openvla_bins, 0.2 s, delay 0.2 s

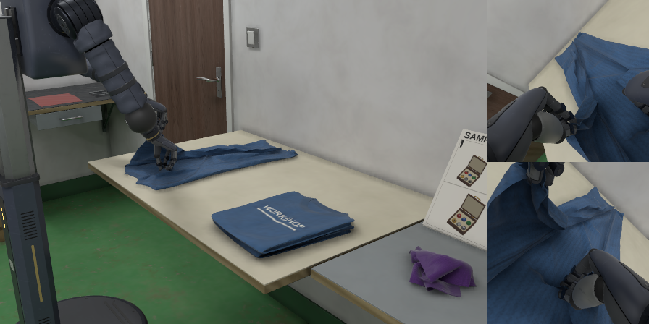R -300 20 2037, -7 96 26, 81 -10 58, 0, tips 14 34 126, 18 49 125, 4 50 126, -12 47 122, -28 49 109. L -333 -127 2131, 3 94 33, -92 16 -37, 0, tips 15 -38 126, 22 -51 126, 3 -51 126, -13 -47 122, -28 -49 109. Base. Camera 1489, -2 -95 -32

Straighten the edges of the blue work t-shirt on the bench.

128 124 126 128 128 128 1 128 128 128 128 128 128 128 128 128 128 128 128 128 128 128 128 128 128 128 128 128 1 128 128 128 128 128 128 128 128 128 128 128 128 128 128 128 128 128 128
